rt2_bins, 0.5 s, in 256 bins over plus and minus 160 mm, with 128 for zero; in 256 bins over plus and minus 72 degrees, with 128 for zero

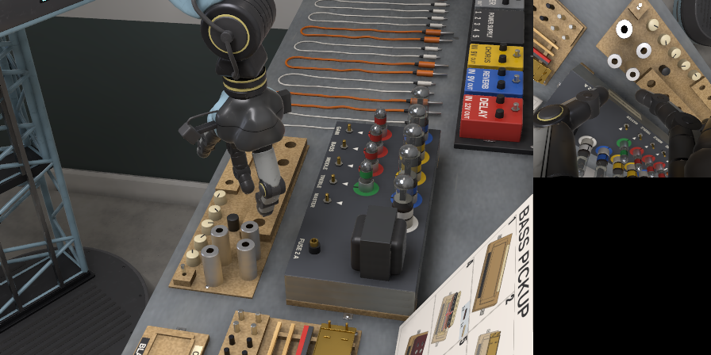R 758 110 135, 0 0 -100, -96 28 0, 36, tips 0 -31 176, 30 125 157, 0 29 178, -30 125 157. Camera 1507 -495 867, -62 52 -59, 68 73 -7

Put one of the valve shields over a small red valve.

0 112 72 97 128 128 128 194 128 128 128 128 128 128 128 128 128 128 128 128
